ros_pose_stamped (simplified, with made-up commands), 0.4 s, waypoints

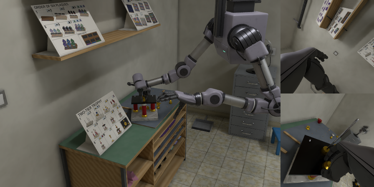R 517 -394 181, 1 0 -100, -46 -89 -1, 25, tips 15 26 124, 22 67 125, 5 66 125, -12 43 56, -28 40 51. L 422 285 427, 76 4 -65, -65 20 -74, 96, tips 15 12 123, 26 -105 124, 5 -106 125, -16 -106 122, -40 -102 103. Base. Camera 564 1411 975, -1 -92 -38, -100 3 -4
right_pose: {position: {x: 0.5172, y: -0.3941, z: 0.1807}, orientation: {x: -0.971, y: 0.239, z: -0.005, w: 0.003}}
right_gripper: {position: 0.0253}
right_thumb: {thumb_x: 0.0150, thumb_y: 0.0262, thumb_z: 0.1236}
right_index: {index_x: 0.0223, index_y: 0.0670, index_z: 0.1249}
right_middle: {middle_x: 0.0050, middle_y: 0.0659, middle_z: 0.1251}
right_ring: {ring_x: -0.0118, ring_y: 0.0430, ring_z: 0.0560}
right_little: {little_x: -0.0278, little_y: 0.0405, little_z: 0.0512}
left_pose: {position: {x: 0.4216, y: 0.2853, z: 0.4272}, orientation: {x: -0.580, y: 0.700, z: -0.249, w: 0.334}}
left_gripper: {position: 0.0960}
left_thumb: {thumb_x: 0.0150, thumb_y: 0.0120, thumb_z: 0.1231}
left_index: {index_x: 0.0259, index_y: -0.1054, index_z: 0.1244}
left_middle: {middle_x: 0.0050, middle_y: -0.1062, middle_z: 0.1253}
left_ring: {ring_x: -0.0161, ring_y: -0.1064, ring_z: 0.1217}
left_little: {little_x: -0.0397, little_y: -0.1020, little_z: 0.1032}
base: {forward: 0.0000, left: 0.0000, turn_left: 0.000}

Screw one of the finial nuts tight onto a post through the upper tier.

right_pose: {position: {x: 0.5157, y: -0.3922, z: 0.1801}, orientation: {x: -0.975, y: -0.220, z: -0.002, w: 0.006}}
right_gripper: {position: 0.0247}
right_thumb: {thumb_x: 0.0153, thumb_y: 0.0255, thumb_z: 0.1247}
right_index: {index_x: 0.0223, index_y: 0.0659, index_z: 0.1249}
right_middle: {middle_x: 0.0050, middle_y: 0.0665, middle_z: 0.1250}
right_ring: {ring_x: -0.0118, ring_y: 0.0400, ring_z: 0.0649}
right_little: {little_x: -0.0268, little_y: 0.0376, little_z: 0.0592}
left_pose: {position: {x: 0.4203, y: 0.2853, z: 0.4267}, orientation: {x: -0.580, y: 0.700, z: -0.248, w: 0.334}}
base: {forward: -0.0001, left: -0.0002, turn_left: 0.000}
